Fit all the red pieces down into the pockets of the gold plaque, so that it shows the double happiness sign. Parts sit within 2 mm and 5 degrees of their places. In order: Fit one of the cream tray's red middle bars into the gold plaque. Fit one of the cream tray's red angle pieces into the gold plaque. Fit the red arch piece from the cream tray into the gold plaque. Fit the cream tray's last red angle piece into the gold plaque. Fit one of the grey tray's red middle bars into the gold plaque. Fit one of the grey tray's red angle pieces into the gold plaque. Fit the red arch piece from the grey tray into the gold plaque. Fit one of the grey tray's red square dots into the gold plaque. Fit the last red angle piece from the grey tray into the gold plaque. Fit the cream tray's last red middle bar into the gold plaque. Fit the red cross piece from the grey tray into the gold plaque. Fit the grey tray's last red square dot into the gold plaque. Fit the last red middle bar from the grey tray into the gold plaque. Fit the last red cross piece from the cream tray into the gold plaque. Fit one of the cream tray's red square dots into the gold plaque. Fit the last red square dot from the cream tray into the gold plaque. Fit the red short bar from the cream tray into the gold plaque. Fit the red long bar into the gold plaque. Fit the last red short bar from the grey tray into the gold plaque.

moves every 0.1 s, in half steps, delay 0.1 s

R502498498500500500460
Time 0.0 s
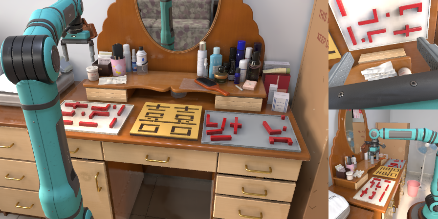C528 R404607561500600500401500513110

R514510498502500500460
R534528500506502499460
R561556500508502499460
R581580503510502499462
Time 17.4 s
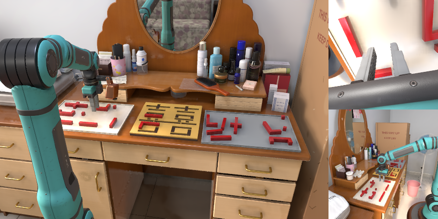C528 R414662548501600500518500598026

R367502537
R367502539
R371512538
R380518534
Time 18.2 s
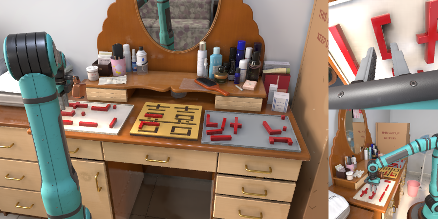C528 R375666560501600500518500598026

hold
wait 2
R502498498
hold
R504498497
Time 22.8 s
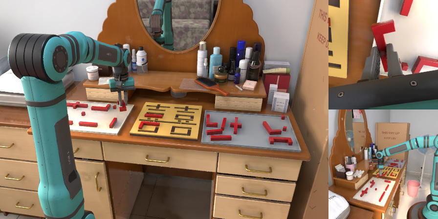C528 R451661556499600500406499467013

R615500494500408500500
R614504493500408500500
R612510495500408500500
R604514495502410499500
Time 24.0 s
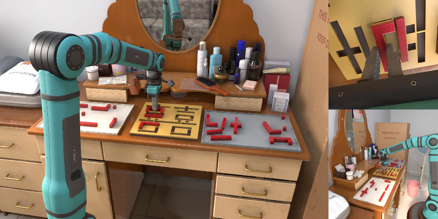C528 R486666555500600500481500402013

R498502498
R498512500
R498520500
R498522500
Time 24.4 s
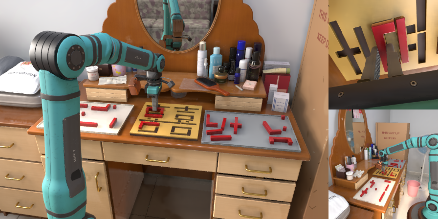C528 R486668555500600500481500402013

R498522498
R498520498
R498516498
R498516498
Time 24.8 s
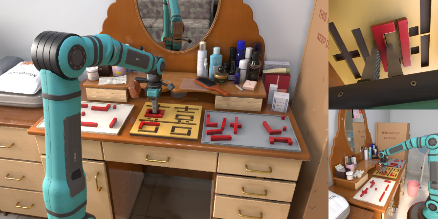C528 R486670555500600500481500402013

hold
hold
R498504498
R497496496
R497498496
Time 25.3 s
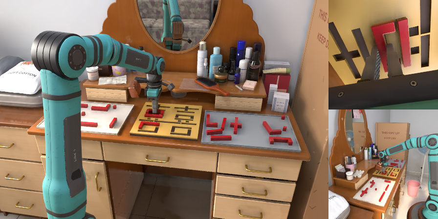C528 R486670555500600500481500402013

R497502496
R498508498
R500514498
hold
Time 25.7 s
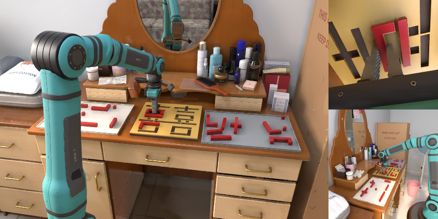C528 R486671555500600500481500402013

hold
hold
R500502498500500500513
R500500498
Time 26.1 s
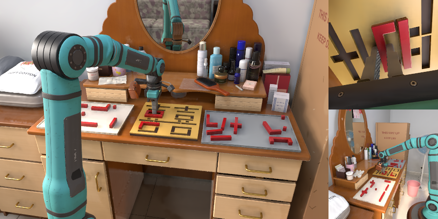C528 R486672555500600500481500402013

R500498498
hold
hold
hold
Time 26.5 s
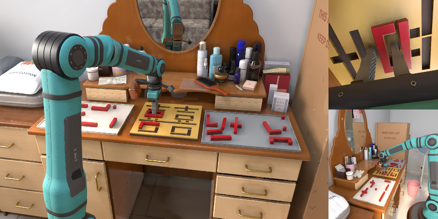C528 R486672555499600500481500402026

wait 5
R496496501
hold
hold
R498498498
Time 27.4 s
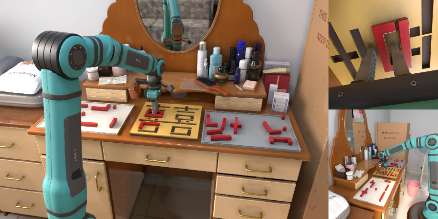C528 R486672555500600500481500402026

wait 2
R498480498
R494462499
R465444507
R431442513
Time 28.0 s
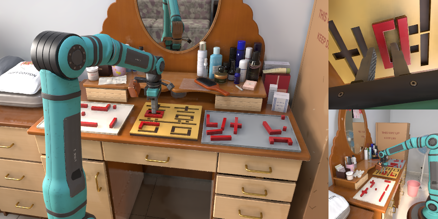C528 R485669555500600500481500402026

R394454520
R373472526
R361486528
R357492529
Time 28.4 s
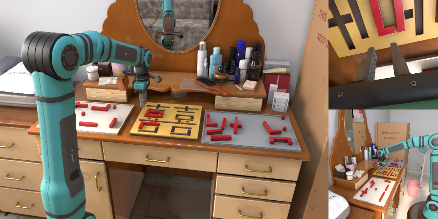C528 R469662559500600500481500402026

R355496529
R353498530
R353502530
R355504529
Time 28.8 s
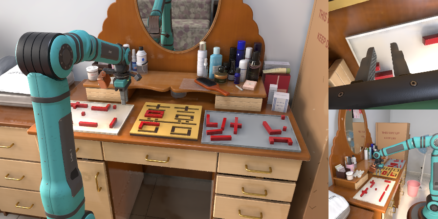C528 R446662564500600500481500402026

R361510528
R369518529
R394528522
R424532516
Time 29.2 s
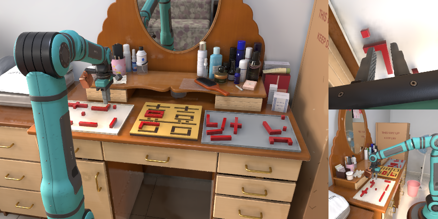C528 R424664569500600500481500402026

R457524508
R480514502
hold
hold
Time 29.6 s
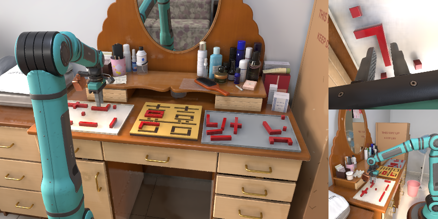C528 R417667570500600500481500402026

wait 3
R502498500
hold
hold
R502512498
R502524498
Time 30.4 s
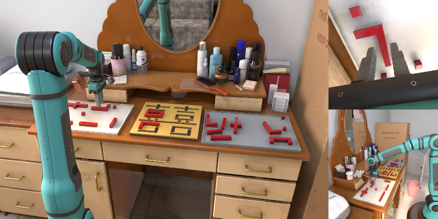C528 R417668570500600500481500402026

R502530498
R502526500
hold
hold
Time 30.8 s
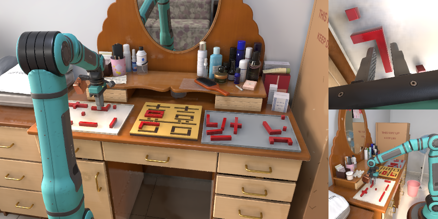C528 R417672570500600500481500402026

R500500498
R500498498500500500474
hold
hold
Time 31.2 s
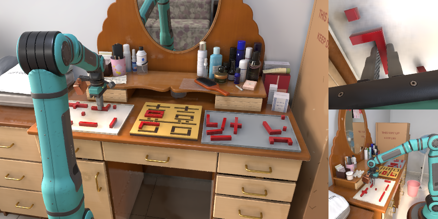C528 R417673570500600500481500402013

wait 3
R500476498
R505454495
R527434481
R556432463
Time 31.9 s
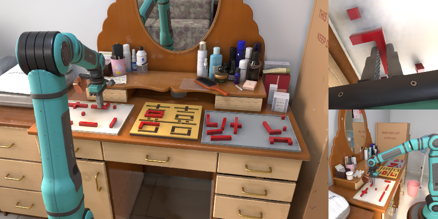C528 R417669570500600500481500402013

R587448445
R607466431
R618484425
R621492422
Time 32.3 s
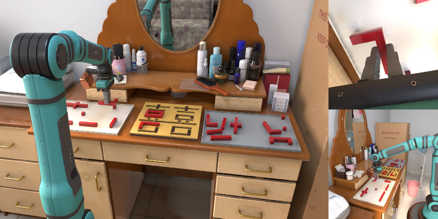C528 R431661562499600500481500402013

R623498421
R623498421
R623498421
R623498421
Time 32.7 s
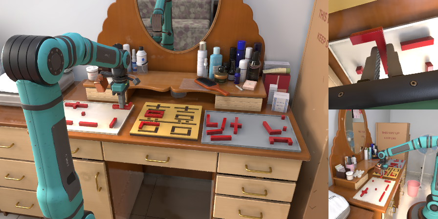C528 R450661549499600500481500402013

R623498421
R623498421
R623498421
R623498419
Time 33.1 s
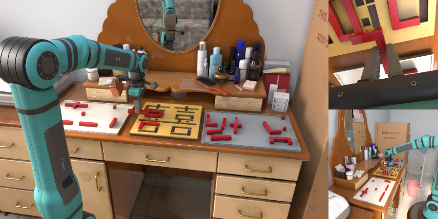C528 R470661537499600500481500402013

R623500419
R621500422
R621500422
R621502422
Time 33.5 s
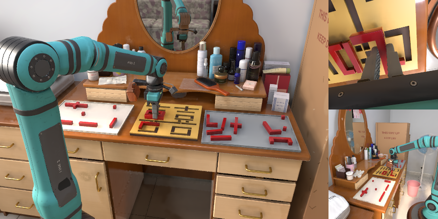C528 R490661524499600500481500402013

R619508422
R612514427
R591524442
R567526457
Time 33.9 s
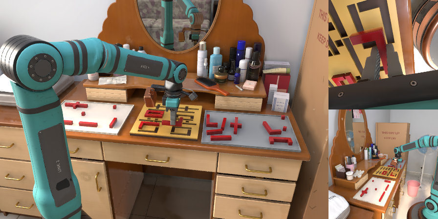C528 R509662512499600500481500402013

R538522474
R518512486
hold
hold
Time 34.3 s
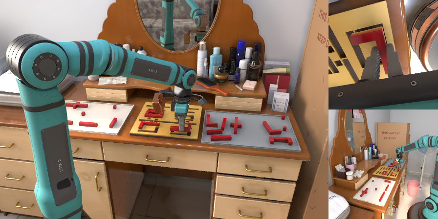C528 R516666508499600500481500402013

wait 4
R496496499
hold
hold
hold
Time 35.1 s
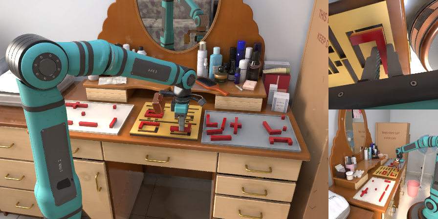C528 R515666508500600500481500402013

hold
R498508500
R498518500
R498524500
R498522498
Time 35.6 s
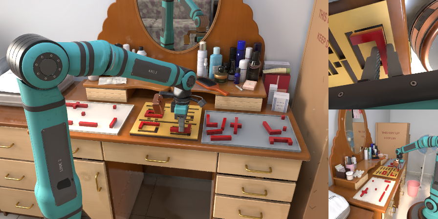C528 R515668508500600500481500402013

R498520498
R500518498
R498514498
hold
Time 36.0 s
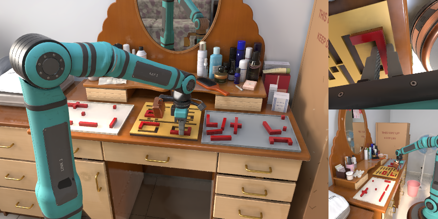C528 R516672508500600500481500402013

R498504498
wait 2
R498500498500500500513
hold
R498498498
hold
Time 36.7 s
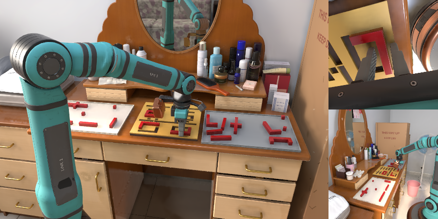C528 R516672509500600500481500402026

hold
hold
hold
R498480498
R504464497
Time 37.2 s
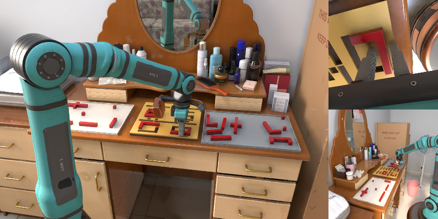C528 R515672508500600500481500402026

R527450493500496500500
R557450489502492500500
R587462484500488500500
R604474480500486498500
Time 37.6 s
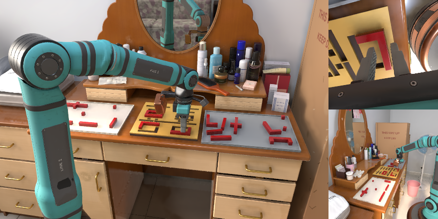C528 R519666508499600500483500401026

R614488476500486498500
R616496476500486498500
R614506475500486500500
R606514478500486498500
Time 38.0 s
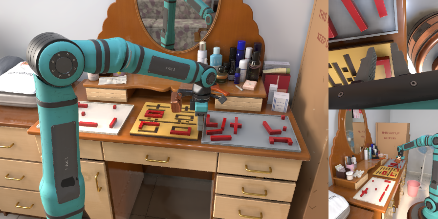C528 R537663505500600500491500400026

R587522482500488498500
R561526487500490498500
R534518491
R514510496500496500500
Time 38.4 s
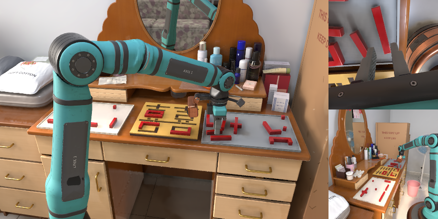C528 R552666502500600500498500400026

hold
hold
hold
R506500498
R512504496
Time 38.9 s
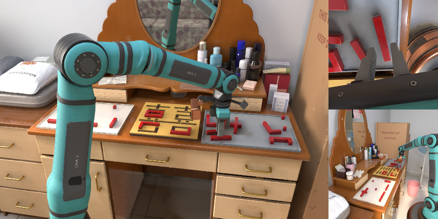C528 R554668501500600500500500400026

R512514496
R508524498
R502526498
R498522498
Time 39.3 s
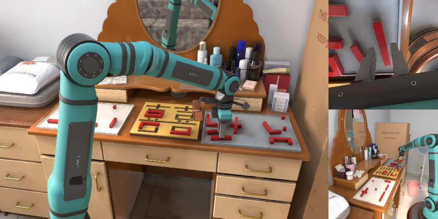C528 R556670501499600500500500400026

hold
hold
R498498500
R500498500500502498474
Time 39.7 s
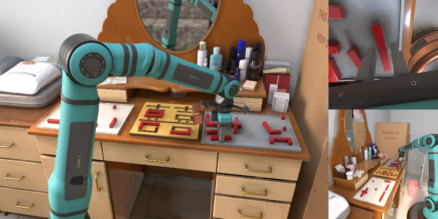C528 R556673501499600500500500400026

hold
hold
R498496498500500500500
hold
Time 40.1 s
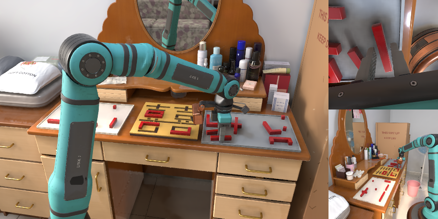C528 R556673501500600500499500400018

hold
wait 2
R498474500
R496452502
R478436520500504500500
